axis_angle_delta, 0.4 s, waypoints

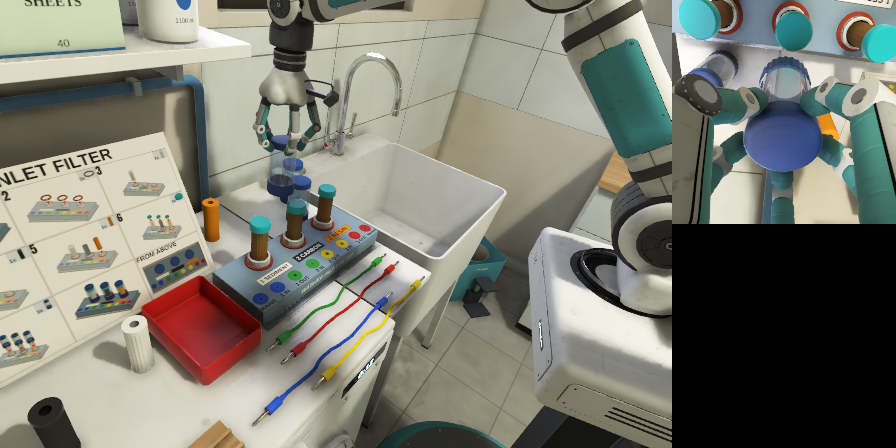R 682 -103 264, -1 1 -100, 90 44 0, 48, tips 0 -32 146, 30 -9 146, 17 26 146, -20 26 146, -31 -11 147. Base. Camera 351 576 599, 23 -79 -57, -92 -36 14

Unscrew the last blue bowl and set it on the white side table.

position: 3.8 -2.3 -8.3; rotation: -0.03 -0.01 -1.00 18.1; gripper: 3.4; thumb: 0.0 2.5 -1.3; index: -3.2 0.8 -1.8; middle: -2.0 -2.7 -1.8; ring: 1.9 -2.8 -1.9; little: 3.6 0.9 -2.1
base: 0.0 0.0 0.0
